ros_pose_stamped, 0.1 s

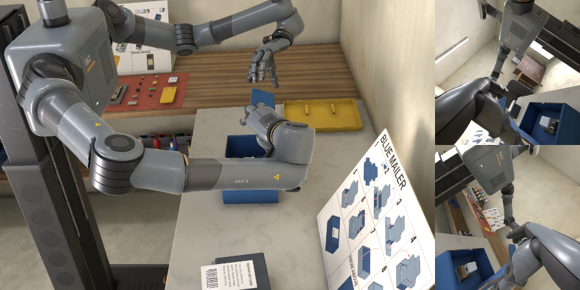R 532 -125 1040, -4 61 -79, -54 66 53, 96, tips 17 -13 122, 29 105 124, 6 107 125, -18 107 121. L 540 182 1036, -6 -60 -80, 55 65 -52, 96, tips 17 13 121, 29 -104 124, 6 -107 125, -18 -107 121. Base. Camera 579 -1117 1686, -13 82 -55, 99 9 -10
right_pose: {position: {x: 0.5319, y: -0.1249, z: 1.0405}, orientation: {x: -0.271, y: 0.907, z: 0.314, w: 0.074}}
right_gripper: {position: 0.0960}
right_thumb: {thumb_x: 0.0168, thumb_y: -0.0125, thumb_z: 0.1220}
right_index: {index_x: 0.0290, index_y: 0.1055, index_z: 0.1237}
right_middle: {middle_x: 0.0056, middle_y: 0.1073, middle_z: 0.1246}
right_ring: {ring_x: -0.0180, ring_y: 0.1072, ring_z: 0.1211}
left_pose: {position: {x: 0.5404, y: 0.1818, z: 1.0358}, orientation: {x: 0.283, y: 0.905, z: -0.309, w: 0.064}}
left_gripper: {position: 0.0960}
left_thumb: {thumb_x: 0.0169, thumb_y: 0.0131, thumb_z: 0.1213}
left_index: {index_x: 0.0289, index_y: -0.1043, index_z: 0.1241}
left_middle: {middle_x: 0.0056, middle_y: -0.1069, middle_z: 0.1249}
left_ring: {ring_x: -0.0180, ring_y: -0.1071, ring_z: 0.1208}
base: {forward: 0.0000, left: 0.0000, turn_left: 0.000}

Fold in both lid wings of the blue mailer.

right_pose: {position: {x: 0.5385, y: -0.1164, z: 1.0400}, orientation: {x: -0.313, y: 0.899, z: 0.300, w: 0.059}}
right_thumb: {thumb_x: 0.0167, thumb_y: -0.0126, thumb_z: 0.1221}
right_index: {index_x: 0.0288, index_y: 0.1059, index_z: 0.1235}
right_middle: {middle_x: 0.0056, middle_y: 0.1071, middle_z: 0.1246}
right_ring: {ring_x: -0.0176, ring_y: 0.1070, ring_z: 0.1211}
left_pose: {position: {x: 0.5460, y: 0.1742, z: 1.0364}, orientation: {x: 0.321, y: 0.897, z: -0.299, w: 0.052}}
left_thumb: {thumb_x: 0.0168, thumb_y: 0.0133, thumb_z: 0.1224}
left_index: {index_x: 0.0288, index_y: -0.1060, index_z: 0.1234}
left_middle: {middle_x: 0.0056, middle_y: -0.1059, middle_z: 0.1249}
left_ring: {ring_x: -0.0177, ring_y: -0.1078, ring_z: 0.1206}
base: {forward: 0.0001, left: 0.0000, turn_left: 0.000}
